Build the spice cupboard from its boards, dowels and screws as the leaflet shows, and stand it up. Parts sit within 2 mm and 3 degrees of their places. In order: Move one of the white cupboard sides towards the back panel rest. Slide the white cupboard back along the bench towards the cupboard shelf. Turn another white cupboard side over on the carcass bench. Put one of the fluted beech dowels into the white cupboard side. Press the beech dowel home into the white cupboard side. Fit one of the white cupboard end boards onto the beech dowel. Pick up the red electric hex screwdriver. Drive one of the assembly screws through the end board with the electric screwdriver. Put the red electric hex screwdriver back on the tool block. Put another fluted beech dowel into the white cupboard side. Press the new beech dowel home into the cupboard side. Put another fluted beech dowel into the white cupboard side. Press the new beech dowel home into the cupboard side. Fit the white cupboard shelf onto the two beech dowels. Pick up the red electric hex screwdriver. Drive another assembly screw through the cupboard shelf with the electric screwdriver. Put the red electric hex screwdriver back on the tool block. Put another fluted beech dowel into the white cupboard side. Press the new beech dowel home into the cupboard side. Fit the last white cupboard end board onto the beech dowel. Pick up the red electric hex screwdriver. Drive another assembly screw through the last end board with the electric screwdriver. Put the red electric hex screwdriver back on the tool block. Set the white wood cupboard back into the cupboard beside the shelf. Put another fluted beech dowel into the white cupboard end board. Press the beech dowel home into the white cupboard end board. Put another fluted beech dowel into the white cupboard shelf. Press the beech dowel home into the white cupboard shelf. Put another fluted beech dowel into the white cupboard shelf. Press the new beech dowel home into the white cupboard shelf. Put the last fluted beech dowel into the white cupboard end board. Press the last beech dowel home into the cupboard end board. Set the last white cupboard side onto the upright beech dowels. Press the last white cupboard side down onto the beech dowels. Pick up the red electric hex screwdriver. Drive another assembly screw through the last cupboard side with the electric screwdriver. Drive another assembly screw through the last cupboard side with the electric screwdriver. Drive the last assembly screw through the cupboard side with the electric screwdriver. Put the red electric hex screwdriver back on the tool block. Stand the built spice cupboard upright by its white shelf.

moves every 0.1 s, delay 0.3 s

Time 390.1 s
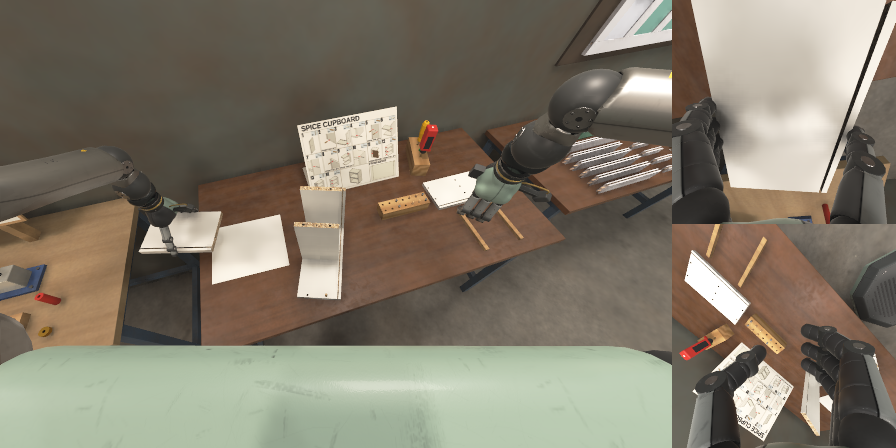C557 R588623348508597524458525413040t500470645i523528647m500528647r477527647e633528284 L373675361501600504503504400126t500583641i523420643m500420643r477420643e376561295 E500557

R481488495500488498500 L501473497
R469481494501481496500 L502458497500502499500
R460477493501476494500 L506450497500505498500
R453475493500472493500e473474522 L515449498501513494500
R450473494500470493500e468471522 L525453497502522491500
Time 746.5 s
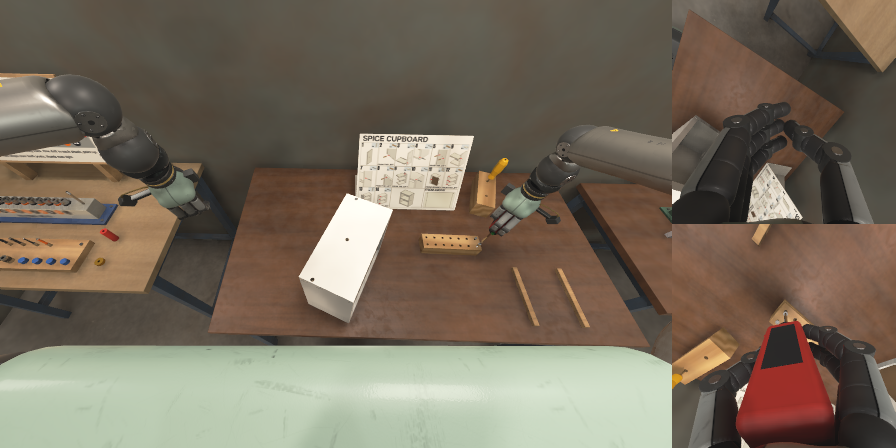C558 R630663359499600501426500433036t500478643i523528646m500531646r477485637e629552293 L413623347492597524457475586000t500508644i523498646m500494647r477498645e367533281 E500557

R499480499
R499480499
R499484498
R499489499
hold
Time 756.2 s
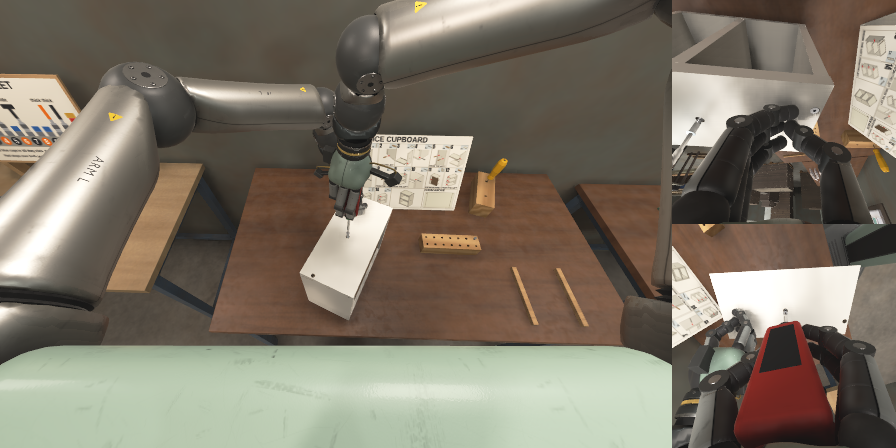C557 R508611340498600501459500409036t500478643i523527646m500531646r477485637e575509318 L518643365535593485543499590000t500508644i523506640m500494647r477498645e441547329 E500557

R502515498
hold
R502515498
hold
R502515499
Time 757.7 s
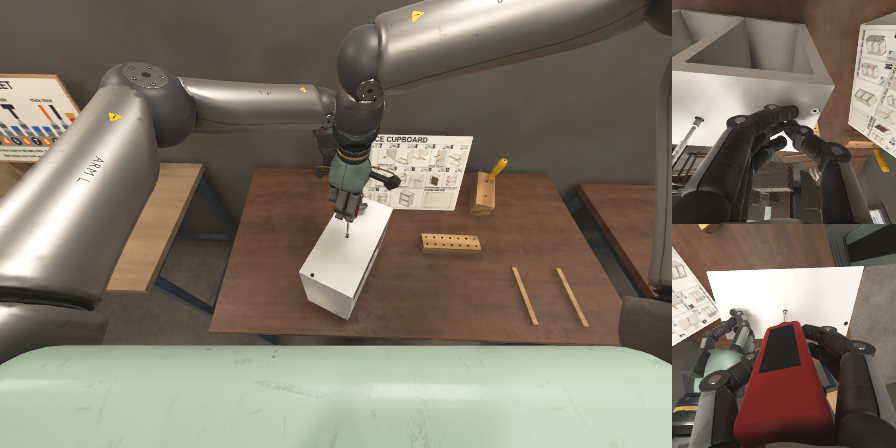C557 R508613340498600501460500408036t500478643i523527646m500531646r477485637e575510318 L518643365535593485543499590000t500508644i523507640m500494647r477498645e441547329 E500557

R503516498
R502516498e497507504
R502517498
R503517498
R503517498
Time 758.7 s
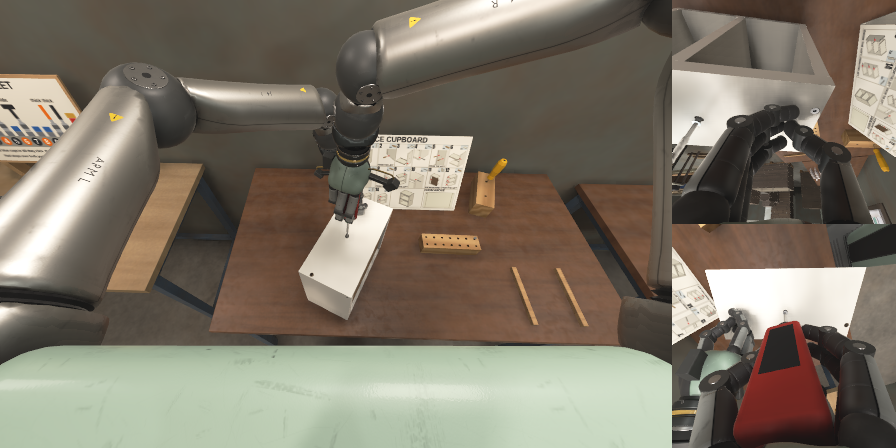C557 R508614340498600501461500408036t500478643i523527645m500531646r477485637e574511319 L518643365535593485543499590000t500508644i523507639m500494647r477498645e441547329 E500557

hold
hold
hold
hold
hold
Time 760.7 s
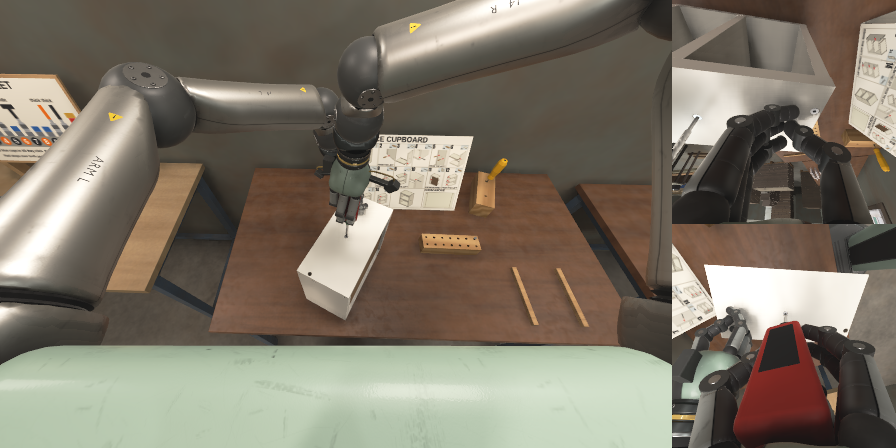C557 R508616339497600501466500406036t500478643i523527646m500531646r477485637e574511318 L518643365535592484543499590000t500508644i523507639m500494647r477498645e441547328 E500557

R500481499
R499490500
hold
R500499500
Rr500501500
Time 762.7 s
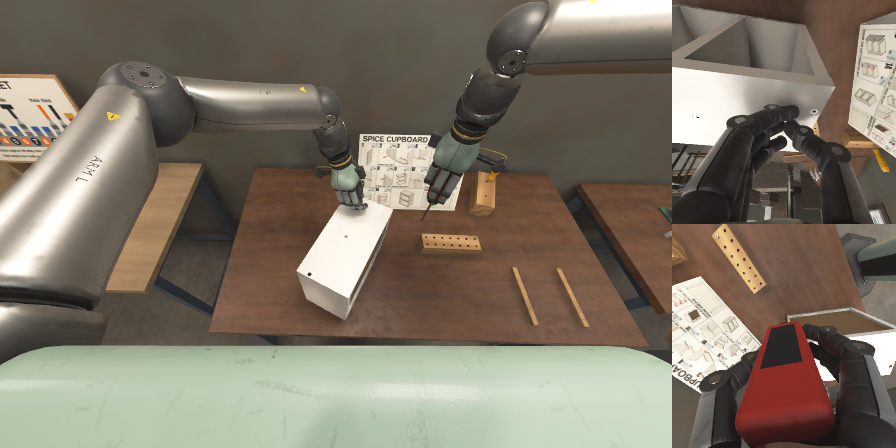C557 R565613352499600500447499415036t500478643i523528646m500531646r477486637e611513301 L518643365535593485543499590000t500508644i523507640m500494647r477498645e440547328 E500557

R559510515500507499500e514517493
R560510514500507499500
R559511514500507499500
R559512514501507499500
R553521513501507499500e502522506
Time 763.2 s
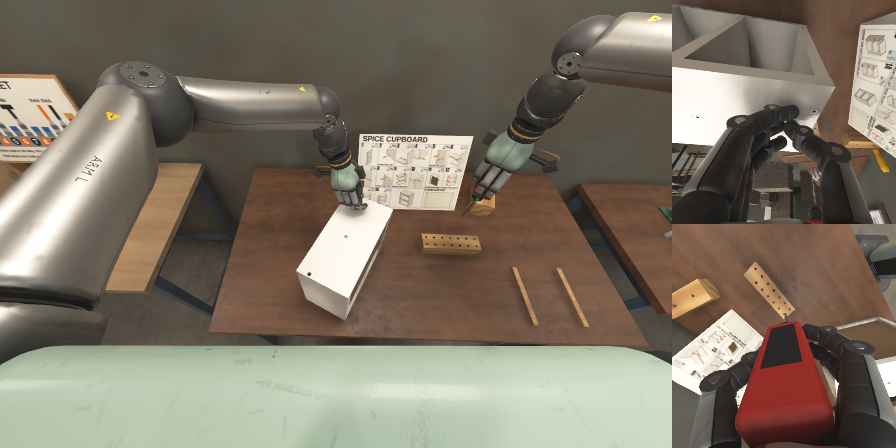C557 R599619360499600500436499423036t500478643i523528646m500531646r477486637e623522295 L518643365535593485543499590000t500508644i523507640m500494647r477498645e440547328 E500557

R546534511500506499500e499532512
R530547508500504499500e497536513
R515556505e496539513
R504555502e494538512
R499549500e493533510
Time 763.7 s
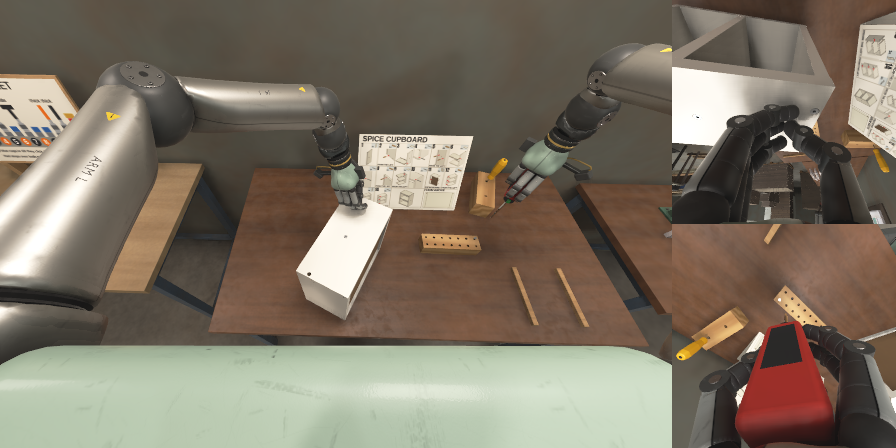C557 R628633367499600500427499432036t500478643i523528646m500531646r477486637e625534296 L518643365534593485543499590000t500508644i523507640m500494647r477498645e440547328 E500557

R497535500501500499500e493524506
R497522500
R497510500
hold
hold
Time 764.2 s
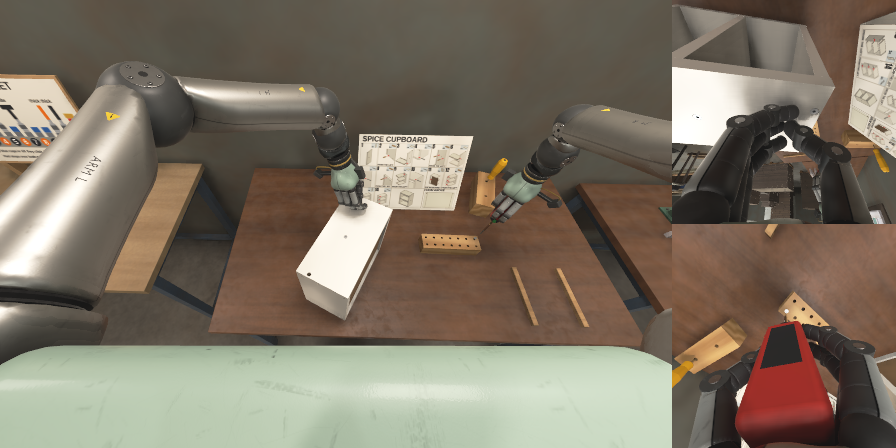C557 R631659368500600500426500432036t500478643i523528646m500531646r477486637e622551301 L518643364534593485543499590000t500508644i523506640m500494647r477498645e440547328 E500557

hold
hold
R498498500
R497498500
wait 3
R498503498
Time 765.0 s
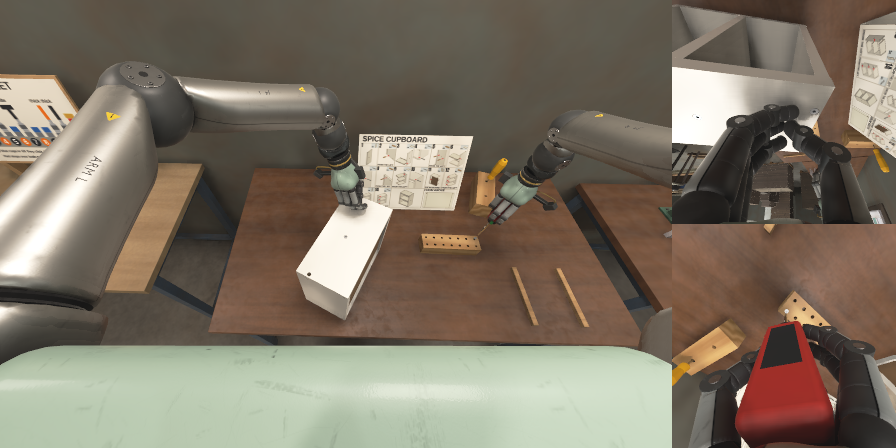C557 R630661368500600501426501432036t500478643i523528646m500531646r477486637e622553302 L518643365534593485543499590000t500508644i523506639m500494647r477498645e440547328 E500557

R498507497500501501500
R499507497
R500505499
R499503500
R498503500
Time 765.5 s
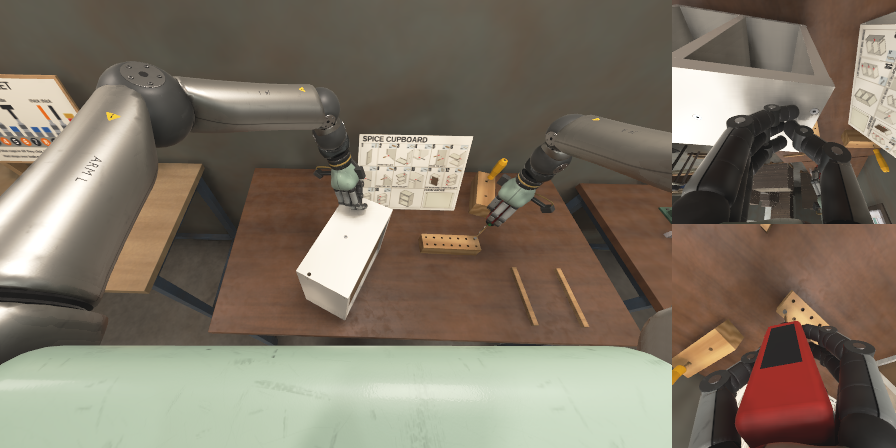C557 R630663367499600501426500433036t500478643i523528646m500531646r477486637e622554301 L518643365535593485543499590000t500508644i523507639m500494647r477498645e440547328 E500557

R498503499r500501501
R499504499
R499504500
R499505499
hold
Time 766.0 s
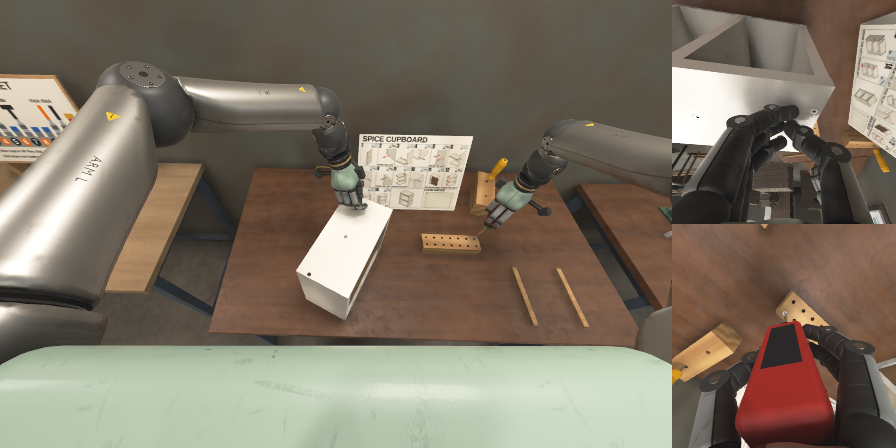C557 R630666367499600501426500433036t500478643i523528646m500531646r477486637e621556302 L518643365535593485543499590000t500508644i523507640m500494647r477498645e440547328 E500557

hold
R500499498
R500492498
R499487499
R498482499
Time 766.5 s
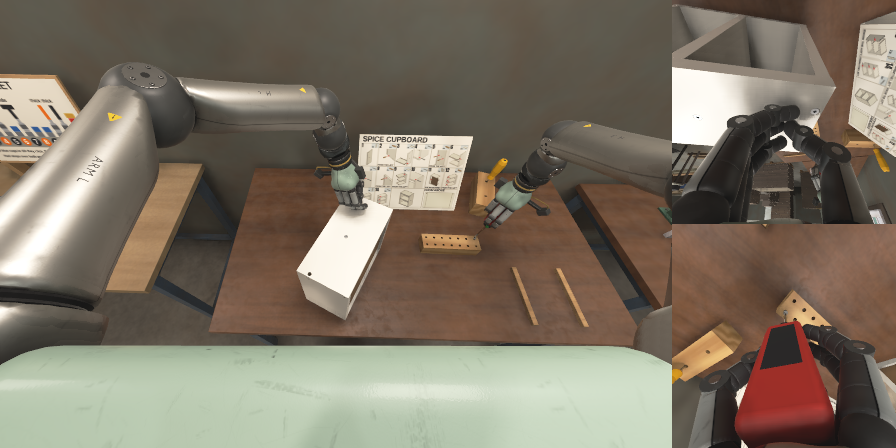C557 R630666368499600501426500433036t500478643i523528646m500531646r477486638e621557303 L518643365535593485543499590000t500508644i523507639m500494647r477498645e440547328 E500557

R498482498
R499482500
R499481499
R499480500
R499481499
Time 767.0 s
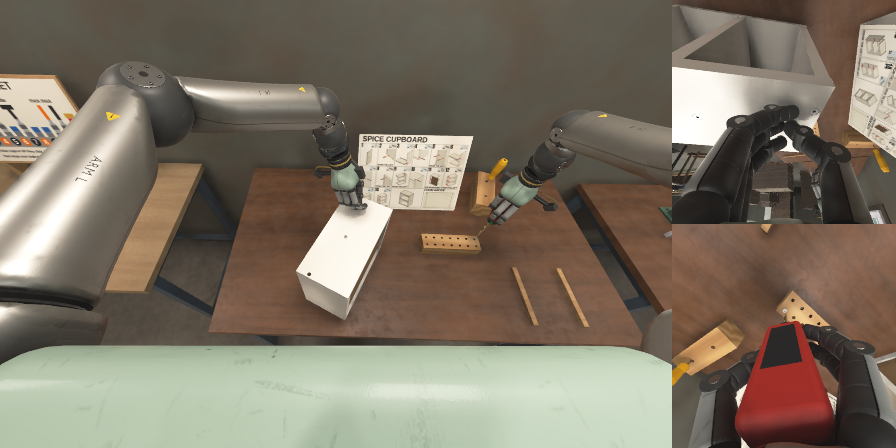C557 R630659367499600501426500433036t500478643i523528646m500531646r477486638e623553300 L518643365534593485543499590000t500508644i523507639m500494647r477498645e440547328 E500557

R498483500
R499490499
hold
hold
R498498500
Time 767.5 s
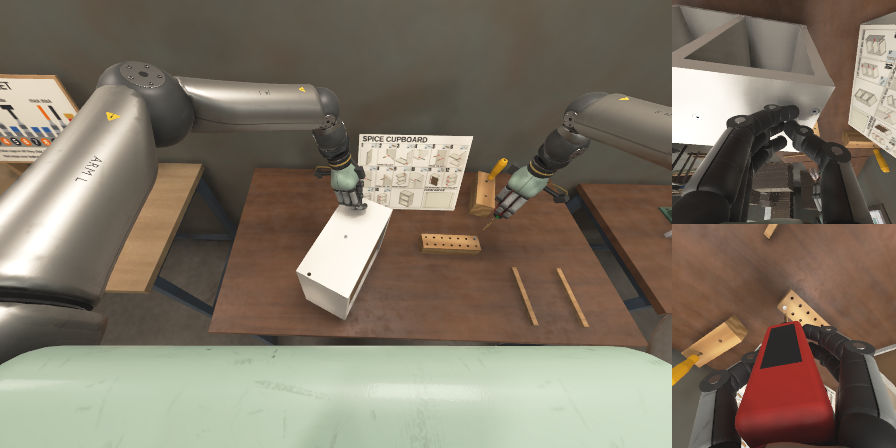C557 R630651367499600501426500433036t500478643i523528646m500531646r477486638e625549299 L518643365534593485543499590000t500508644i523507639m500494647r477498645e440547328 E500557

R498499500
R499505500
R499513499
R499518499
R499519499
R499516500
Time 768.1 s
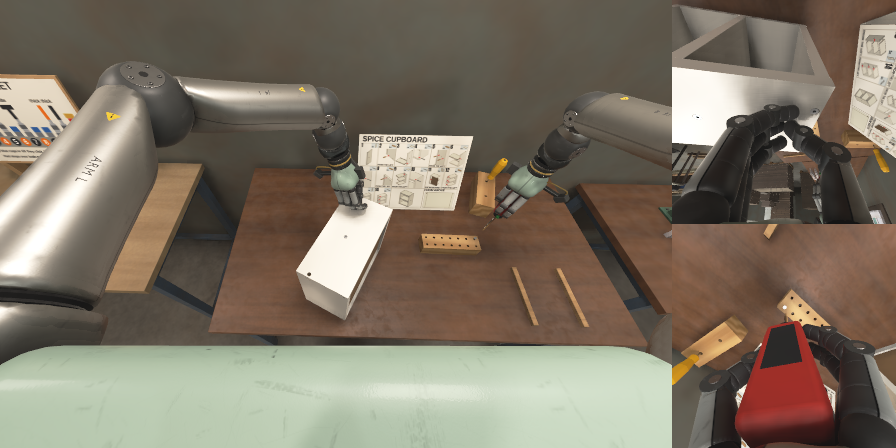C557 R630652367499600501426500433036t500478643i523528646m500531646r477486638e625549299 L518643365535593485543499590000t500508644i523507639m500494647r477498645e440547328 E500557

R499511500t500536481r500499500
R498505500
R499500499
hold
hold
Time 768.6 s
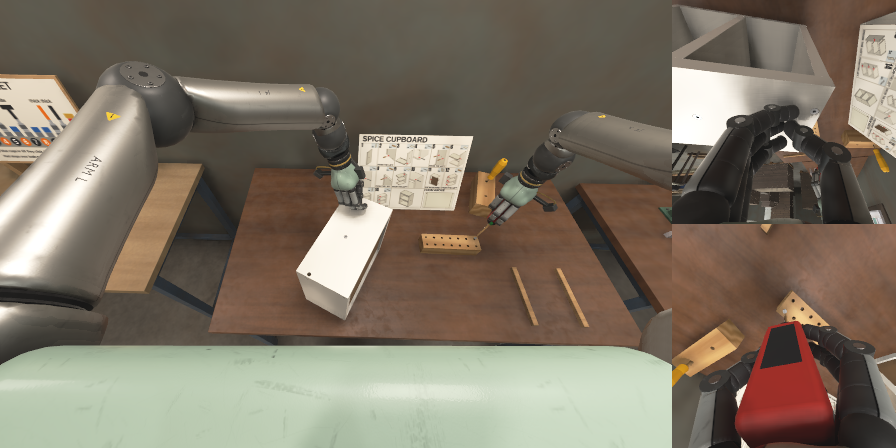C557 R630661367499600500426500433036t500478643i523528646m500531646r477486638e623554301 L518643364534593485543499590000t500508644i523507639m500494647r477498645e440547328 E500557

hold
hold
R499500500501500499500
R499503500
R499504499500500499500
R499504499
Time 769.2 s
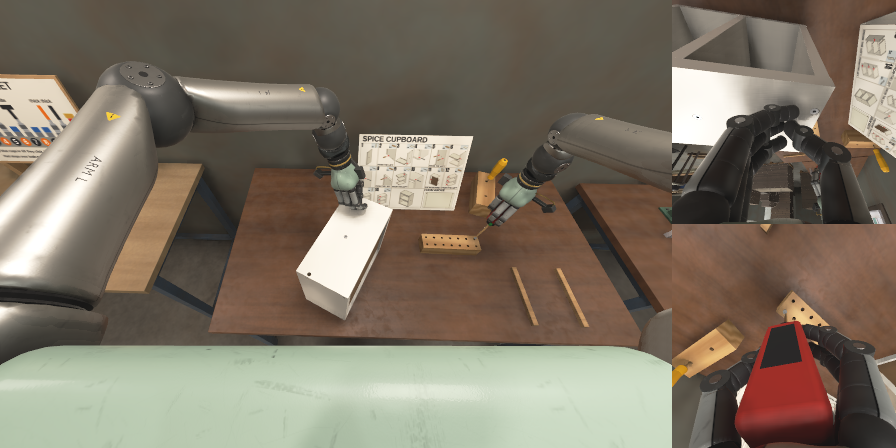C557 R630662367499600501426500433036t500478643i523528646m500531646r477486638e623555301 L518643365535593485543499590000t500508644i523507639m500494647r477498645e440547328 E500557

R499503500
R499503500
R498503500i500473490m500472492r500499499
R498504499
R498504499
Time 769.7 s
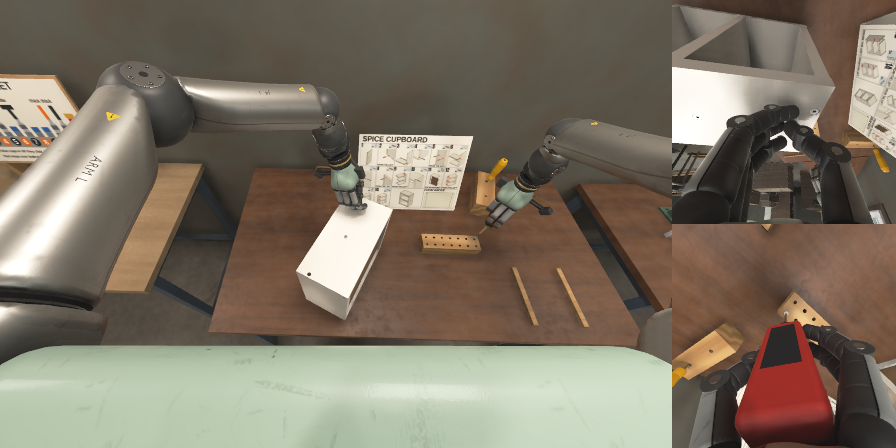C557 R630665368500600501426501433036t500478643i523528646m500531646r477486638e622556301 L518643365534593485543499590000t500508644i523507639m500494647r477498645e440547328 E500557

R499505499
R499505499
R500503499
R500497499
R500490499
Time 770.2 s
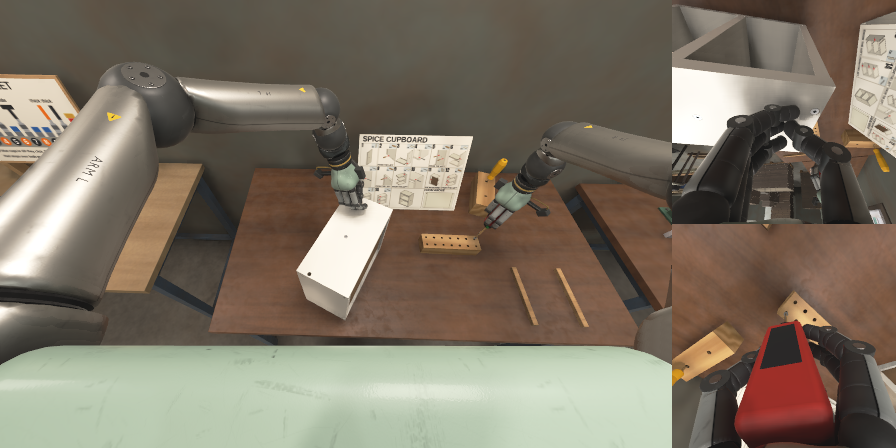C557 R630667368501600501426501433036t500478643i523528646m500531646r477485637e622557302 L518643365535593485543499590000t500508644i523507639m500494647r477498645e440547328 E500557

R499484499
R498482499
R498482499
R498483499e500490500
R499481500e500489501
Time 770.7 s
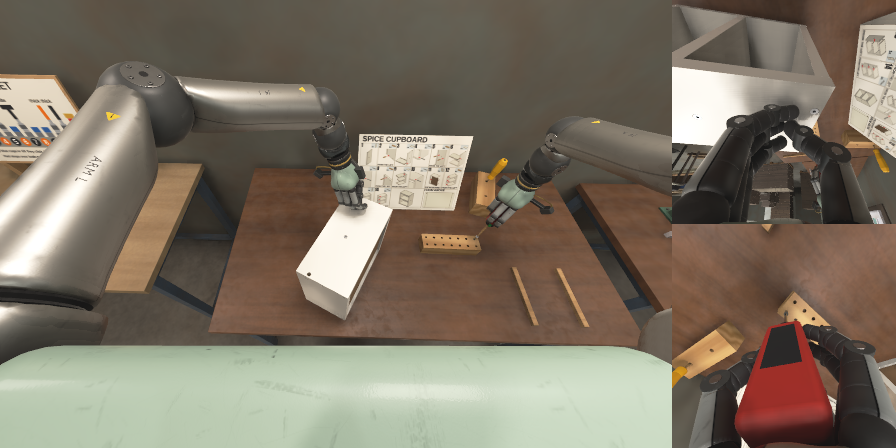C557 R630663367500600501426501433036t500478643i523528646m500531647r477485637e622556301 L518643365534593485543499590000t500508644i523507639m500494647r477498645e440547328 E500557

R499480500e500490500
R499481499
R498483498
R499489499
hold
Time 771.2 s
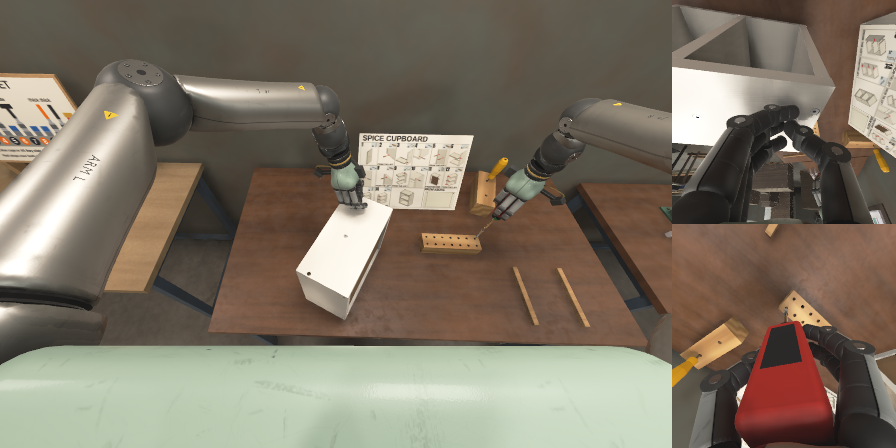C557 R630652367501600502426502433036t500478643i523528646m500531647r477485637e625548299 L518642365534593485543499590000t500508644i523507639m500494647r477498645e440546328 E500557

hold
R498499500
hold
hold
R494489497
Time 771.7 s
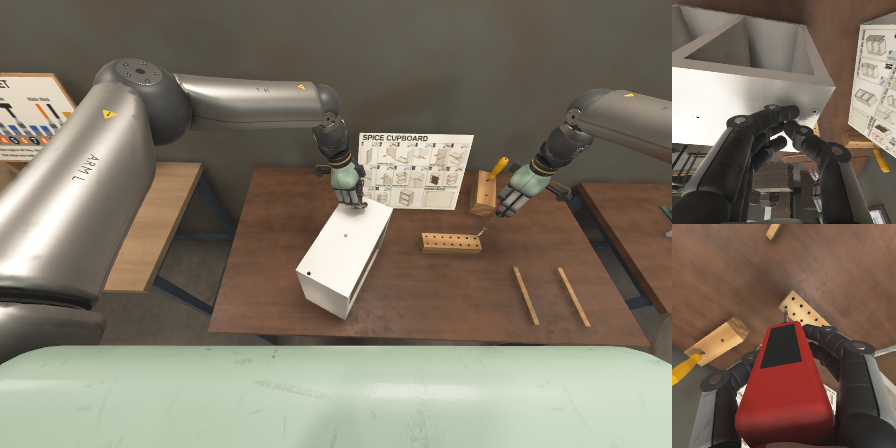C557 R630649367501600501426501433036t500478643i523528646m500531647r477485637e625546298 L518642365534593485543499590000t500508644i523507639m500494647r477498645e439546328 E500557

R488478495
R482467494
R478459492
R475455490
R475453490e501476493
R474453490e498472495
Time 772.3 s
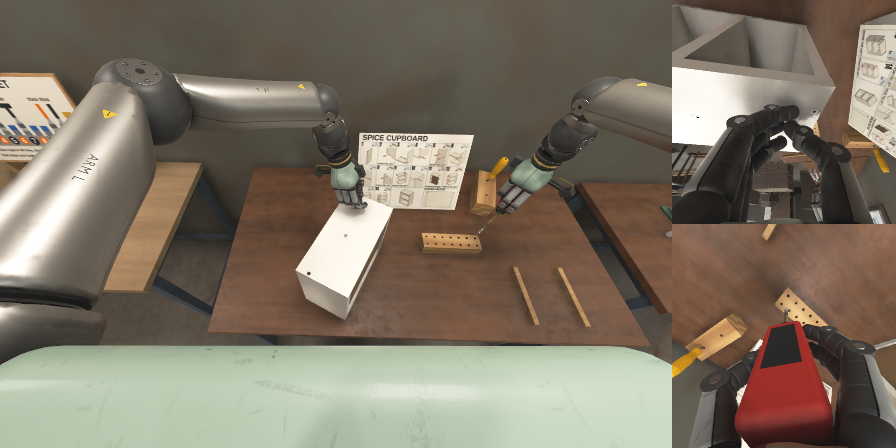C557 R626641366501600502426502433036t500478643i523528646m500531647r477485637e627543295 L518642364534593485543499590000t500508644i523507639m500494647r477498645e439546328 E500557

R474453491e495470496
R474453490e493468496
R474453490e491467496
R472455490499498500500e489466496
R469457489499497500500e486464496
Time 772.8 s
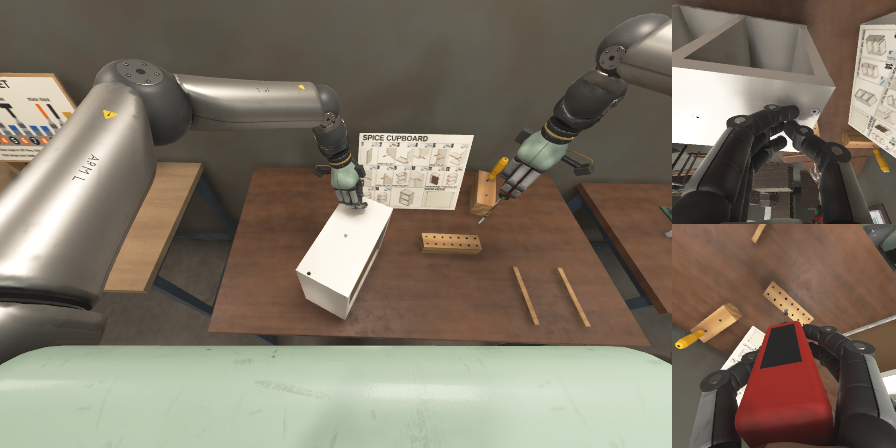C557 R613617361501600502426502433036t500478643i523528646m500531647r477485637e629529290 L518642365535593484543499590000t500508644i523507639m500494647r477498645e440546328 E500557

R464463487499494500500e486468496
R459470485500491500500e485471496
R455480483499487500500e485477499
R452487482499484500500e486484503
R450494481499482500500e487489506
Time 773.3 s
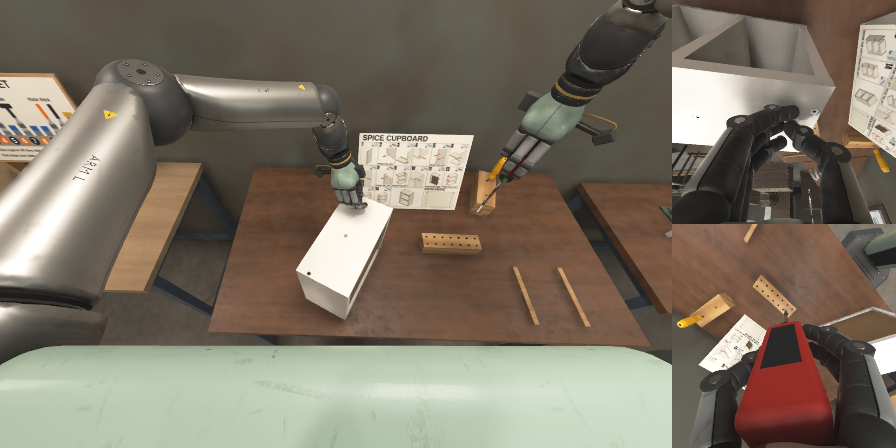C557 R597594355501600502429502429036t500478643i523528646m500531647r477485637e624512286 L518642365535593484543499590000t500508644i523507639m500494647r477498645e440546328 E500557

R450498481499481500500t500536480m500472493r500501500e486491509
R449500481499480500500e484491511
R450499482499481501500e482491512
R450499482499481501500e480491513
R450499481500481500500e477491514
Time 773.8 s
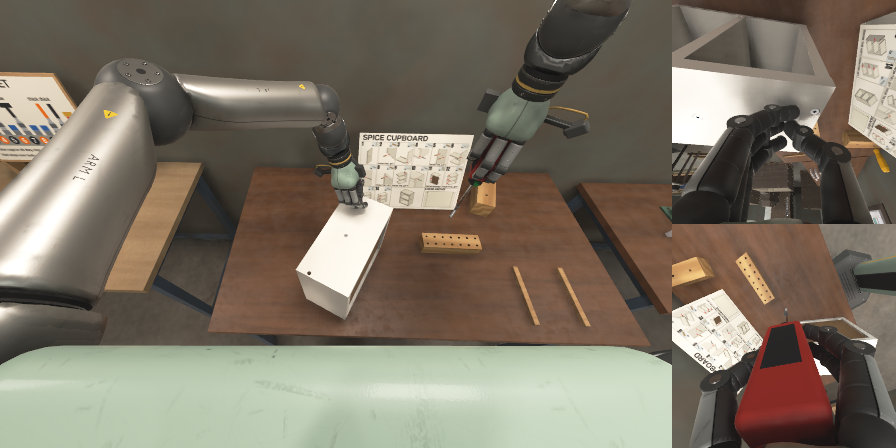C557 R572588345501600501454502411036t500478643i523528646m500531647r477485637e617502287 L518642365535593484543499590000t500508644i523507639m500494647r477498645e440546328 E500557

R450499481500481500500e474491515
R450499481499481501500e472491515
R450499481499481501500e469491515
R450499481500481500500e466492515
R450501481500483500500e464494515
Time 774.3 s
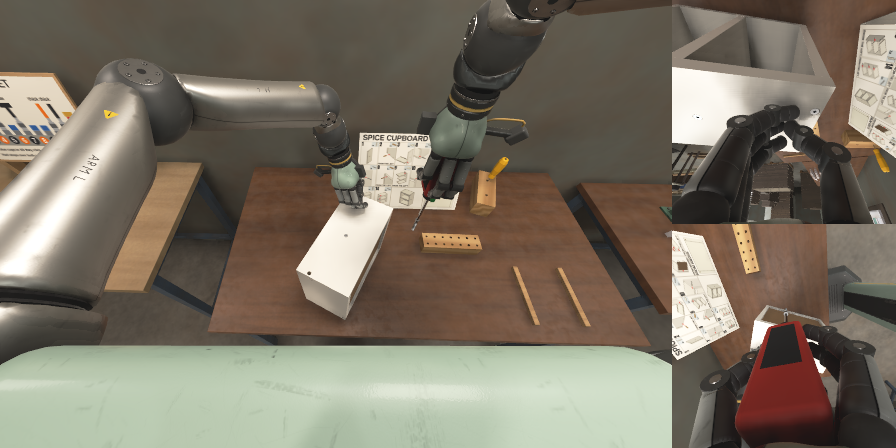C557 R545588334501600501488501401036t500478643i523528646m500531647r477486637e605497294 L518642365535593484543499590000t500508644i523507639m500494647r477498645e440546328 E500557

R450503481499486501500e462495514
R450505482499490501500
R451507482500492501500
R452509481500495500500
R452510481
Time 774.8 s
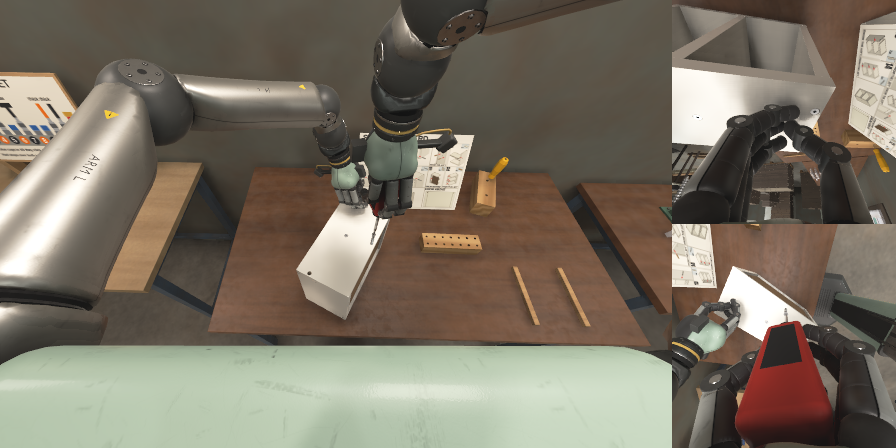C557 R518589324500600500521500402036t500478643i523528646m500531647r477486637e586492302 L518642365535593484543499590000t500508644i523507639m500494647r477498645e441546328 E500557

R455510483e457505508
R459510484e461505505
R470508488e471505503
R481504492e482504502
R491501496e492502501 L498507499
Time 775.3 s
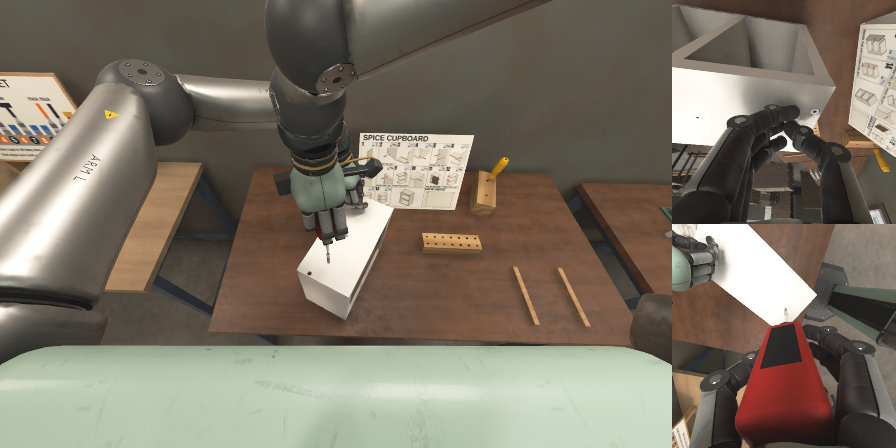C557 R493595314501600500529500404036t500478643i523528646m500531647r477486637e562494308 L518642365535592484543499590000t500508644i523507639m500494647r477498645e441546328 E500557

Re499500501
hold
hold
hold
hold
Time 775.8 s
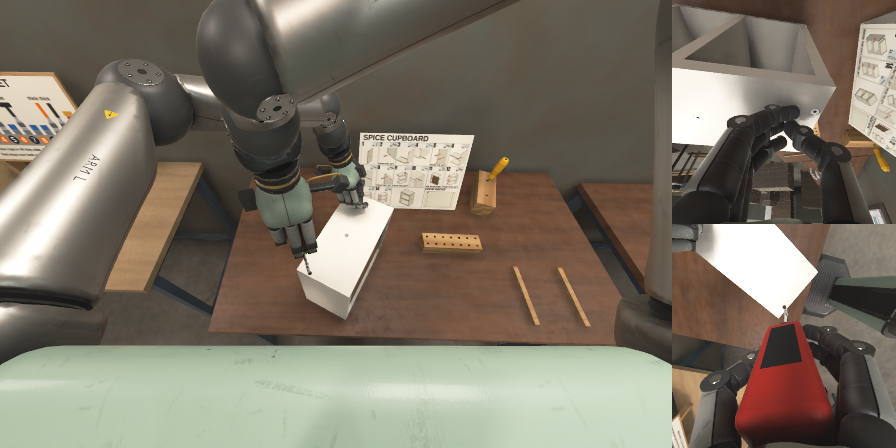C557 R483597310500600500529500404036t500478643i523528646m500531647r477486637e552495309 L518642365535592484543499590000t500508644i523507639m500494647r477498645e441546328 E500557

R501499500
R502500500
hold
R501499500
hold
hold
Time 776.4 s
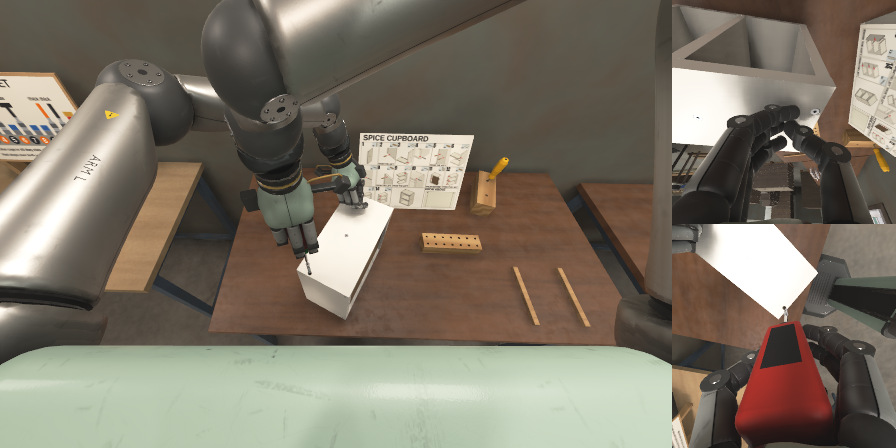C557 R483598310500600500529500404036t500478643i523528646m500531647r477486637e553496309 L518642365535592484543499590000t500508644i523507639m500494647r477498645e441546328 E500557

R500501501
R500503502500499501500
R500504502
R500503502
R500501501
R500500500
hold
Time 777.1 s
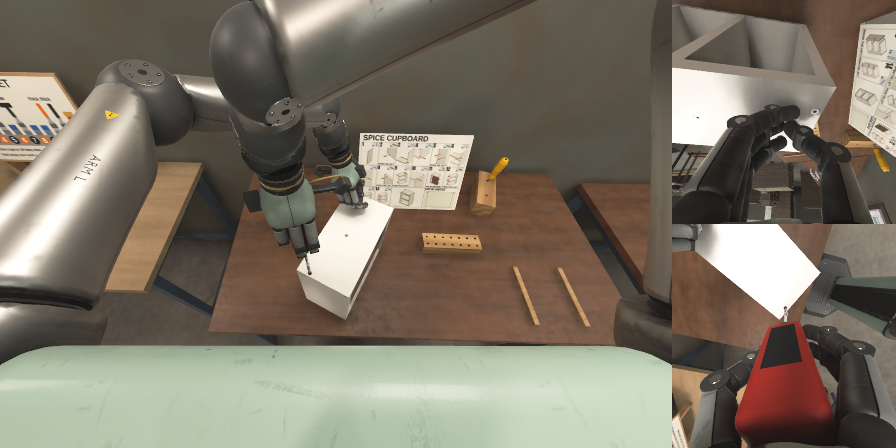C557 R483599311499600500529500404036t500478643i523528646m500531647r477486637e553497310 L518642365535592484543499590000t500508644i523507639m500494647r477498645e441546328 E500557

hold
R500499499499501500500
R500500499
R500502500
R500503500
R500504500
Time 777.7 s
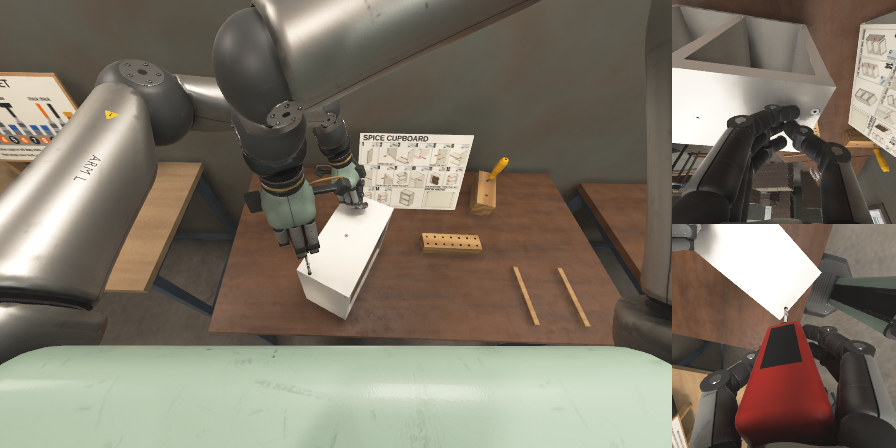C557 R483600311499600500529500404036t500478643i523528646m500531647r477486637e553497310 L518642365535592484543499590000t500508644i523507639m500494647r477498645e441546328 E500557

R500505500
R500506499m500472492r500501501
R500506499
R501507500
R501509500
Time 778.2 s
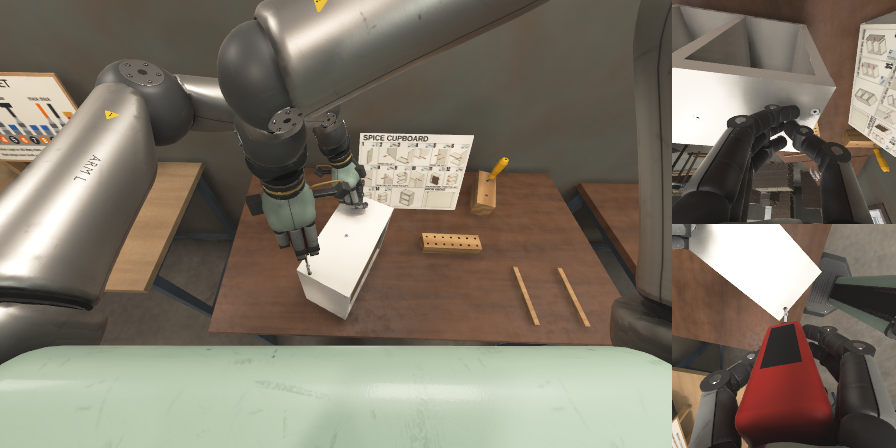C557 R483603311499600499529500404036t500478643i523528646m500531647r477486637e552499312 L518642365535592484543499590000t500508644i523507639m500494647r477498645e441546328 E500557

R500509500
R500508500
R501510499
R501512499i500476492r500498498
R501512500
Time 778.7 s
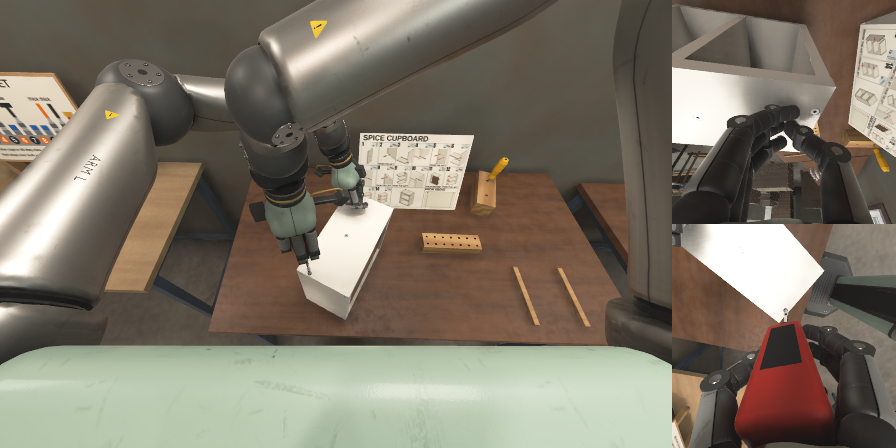C557 R483607311499600499529500404036t500478643i523528646m500531647r477486638e551501313 L518642365535592484543499590000t500508644i523507639m500494647r477498645e441546328 E500557

R502512501
R502513500
R502513500
R502513500
R502513500
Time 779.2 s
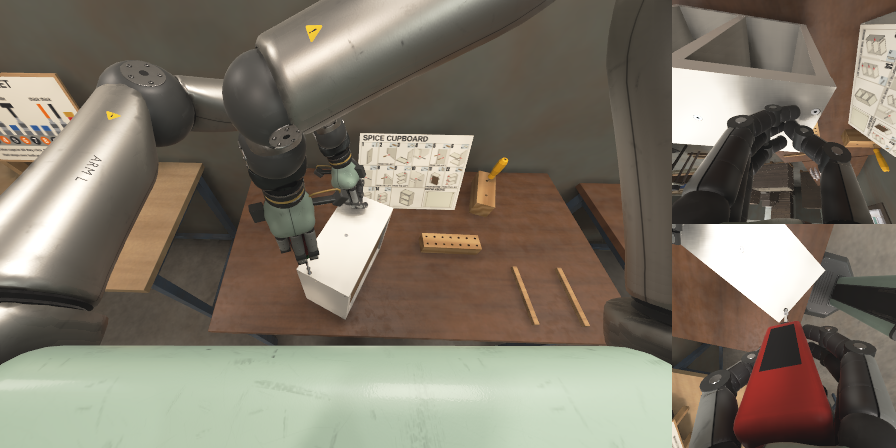C557 R483607312499600500529500404036t500478643i523528646m500531647r477486637e551502314 L518642365535592485543499590000t500508644i523508639m500494647r477498645e441546329 E500557

R502513500
R502513500
R502513500
R502513500
R502513500
